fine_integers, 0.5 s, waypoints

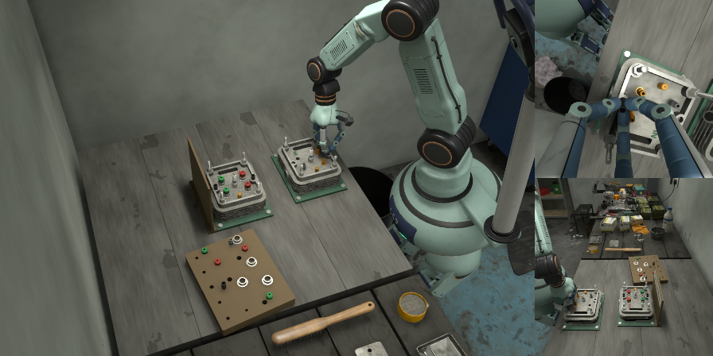R 190 -230 95, 0 27 -96, 99 -14 -4, 7, tips 0 -13 146, 9 5 146, -11 6 146. Base. Camera 791 884 1287, -24 -64 -73, -94 34 1
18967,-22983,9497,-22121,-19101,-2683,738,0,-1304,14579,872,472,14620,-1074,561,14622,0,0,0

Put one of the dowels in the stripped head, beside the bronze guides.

18874,-22431,9386,-23944,-20683,222,0,0,-750,14308,238,71,14286,-358,97,14224,-9,6,2
